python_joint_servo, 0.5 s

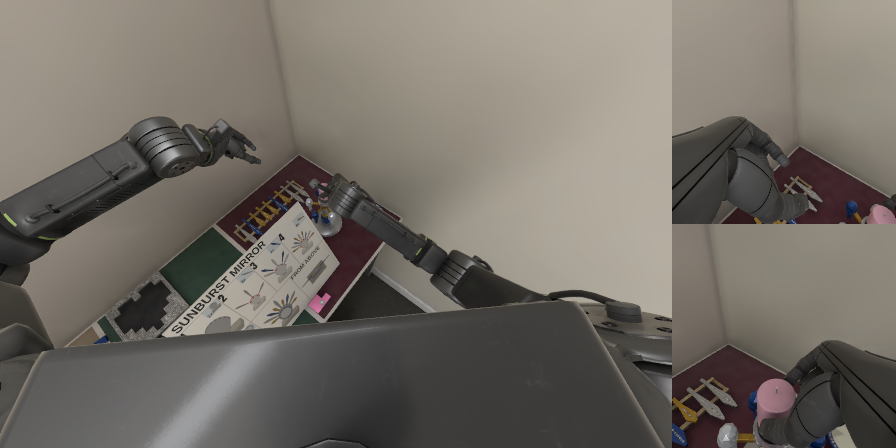R joints 26 16 -50 96 -6 -66 99, 555 -9 216, 29 49 -82, 86 -51 0, 19, tips 13 16 105, 12 59 105, 6 38 52, -9 35 47, -18 35 43. L joints 59 60 -64 123 43 -60 96, 532 152 402, 18 -55 -82, -95 -30 0, 20, tips 13 -17 105, 13 -62 105, 5 -36 63, -8 -34 55, -18 -33 50. Torso joints 909. Base. Head -5 61. Camera 119 -4 781, 48 -4 -88, -9 -100 0
right.servo_j([0.449, 0.278, -0.876, 1.680, -0.100, -1.144, 1.720])
right.gripper.move(0.019)
right.move_thumb(0.013, 0.016, 0.105)
right.move_index(0.012, 0.059, 0.105)
right.move_middle(0.006, 0.038, 0.052)
right.move_ring(-0.009, 0.035, 0.047)
right.move_little(-0.018, 0.035, 0.043)
left.servo_j([1.037, 1.041, -1.117, 2.147, 0.751, -1.046, 1.672])
left.gripper.move(0.020)
left.move_thumb(0.013, -0.017, 0.105)
left.move_index(0.013, -0.062, 0.105)
left.move_middle(0.005, -0.036, 0.063)
left.move_ring(-0.008, -0.034, 0.055)
left.move_little(-0.018, -0.033, 0.050)
torso.move(0.909)
base.move(0.000, 0.000, 0.000)
head.move(-0.086, 1.064)

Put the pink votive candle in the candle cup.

right.servo_j([0.427, 0.265, -0.882, 1.613, -0.134, -1.076, 1.740])
right.gripper.move(0.004)
right.move_thumb(0.014, 0.033, 0.100)
right.move_index(0.015, 0.043, 0.101)
left.move_thumb(0.013, -0.018, 0.105)
